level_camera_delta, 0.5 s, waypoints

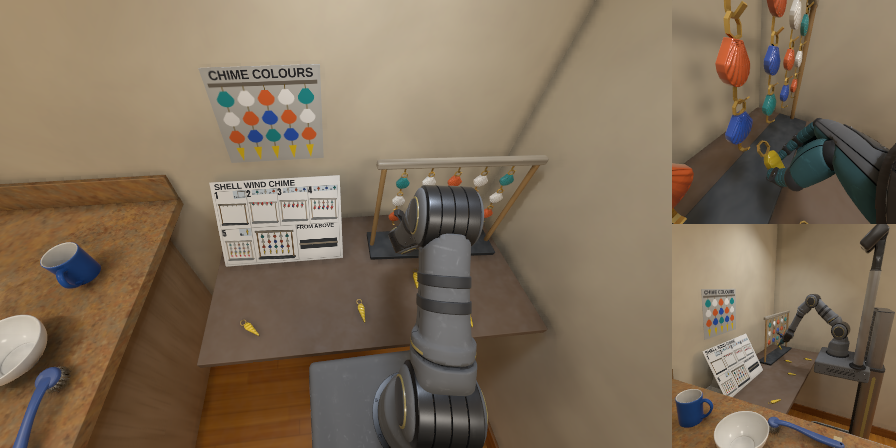R 278 687 558, -1 80 60, 100 -3 6, 7, tips 13 26 105, 13 54 106, 6 37 58. Base. Head -7 49. Camera 819, 0 75 66, 100 0 0

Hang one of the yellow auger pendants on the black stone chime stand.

R499505512504499500493t501505498i501495499m500500500 B500500500
